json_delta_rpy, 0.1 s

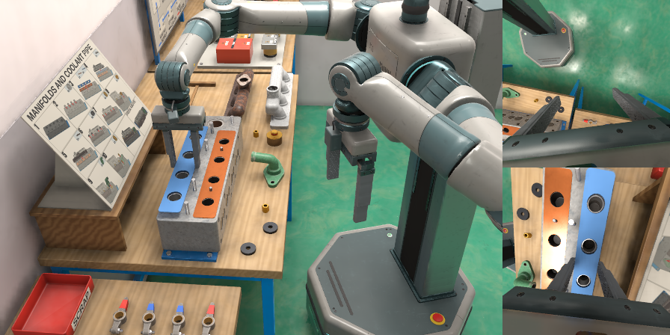R 660 2 135, 0 0 -100, 96 -29 0, 55. L 354 401 289, 0 0 -100, -7 100 0, 128. Base. Camera 659 1167 970, -12 -79 -60, -98 18 -4

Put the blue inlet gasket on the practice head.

{"right": {"position": {"x": 0.1, "y": 0.3, "z": -2.1}, "grip": 0.35}}
